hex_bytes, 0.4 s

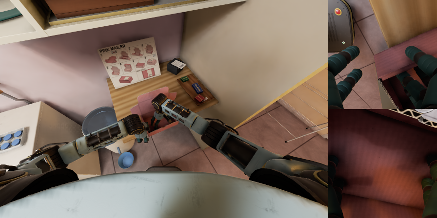R -20 682 334, 0 100 0, -75 0 -66, 112, tips 19 -66 131, 19 67 131, -19 67 131, -19 -66 131. L -116 635 226, 4 98 18, -4 -18 98, 60, tips 19 38 131, 19 -38 131, -19 -38 131, -19 28 132. Base. Head 0 58. Camera 1556, 0 85 53, 100 0 0

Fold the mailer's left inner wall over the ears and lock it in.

7FF85877680480CA4F08C7F97FE7F48007F3803800800800800800800B5891E52690E6862C876580080080080080080080080080080086D7F4800800800800800
